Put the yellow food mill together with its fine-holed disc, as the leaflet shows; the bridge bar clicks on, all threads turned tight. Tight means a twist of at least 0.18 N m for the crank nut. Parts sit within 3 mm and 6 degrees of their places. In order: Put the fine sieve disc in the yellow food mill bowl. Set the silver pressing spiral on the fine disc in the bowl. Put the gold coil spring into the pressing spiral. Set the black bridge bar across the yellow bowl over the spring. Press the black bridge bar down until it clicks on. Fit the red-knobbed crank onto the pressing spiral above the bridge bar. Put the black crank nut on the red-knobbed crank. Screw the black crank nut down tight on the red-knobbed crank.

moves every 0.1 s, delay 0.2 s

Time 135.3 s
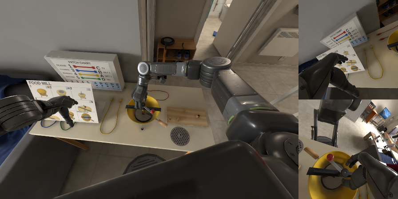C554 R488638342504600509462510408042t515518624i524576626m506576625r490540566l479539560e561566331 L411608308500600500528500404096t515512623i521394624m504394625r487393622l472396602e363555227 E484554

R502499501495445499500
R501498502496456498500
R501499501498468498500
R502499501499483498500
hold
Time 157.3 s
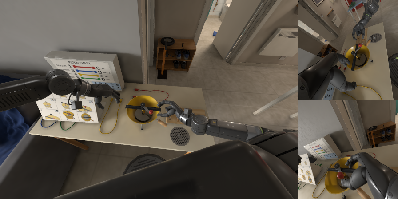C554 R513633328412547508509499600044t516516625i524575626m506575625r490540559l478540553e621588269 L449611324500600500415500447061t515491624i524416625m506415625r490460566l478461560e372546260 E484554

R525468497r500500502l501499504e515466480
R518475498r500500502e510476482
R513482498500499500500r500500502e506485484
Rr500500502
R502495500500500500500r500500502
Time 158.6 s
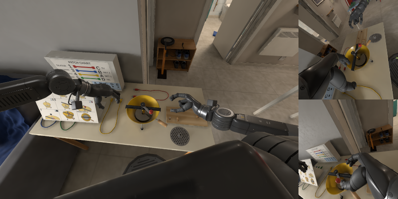C554 R529615327412547508508500600055t515511624i524582626m506582625r490540566l479539559e630569258 L449611324500600500415500447061t515491624i524416625m506415625r490460566l478461560e372546261 E484554

hold
hold
R499499500
hold
hold
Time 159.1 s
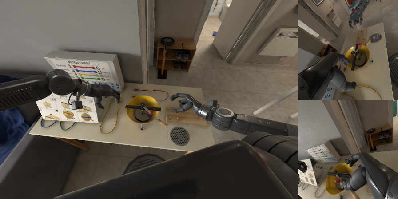C554 R529616327412547508509500600055t515511624i524582626m506582625r490540566l479539559e630569258 L449611324500600500415500447061t515491624i524416625m506415625r490460566l478461560e372546261 E484554

hold
hold
hold
hold
hold
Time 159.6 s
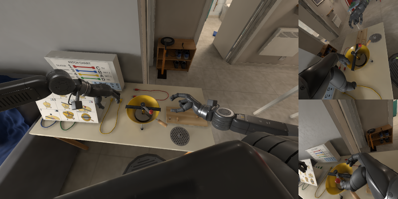C554 R529616327412547508509500600055t515511624i524582626m506582625r490540566l479539559e630569258 L449611324500600500415500447061t515491624i524416625m506415625r490460566l478461560e372546261 E484554

done
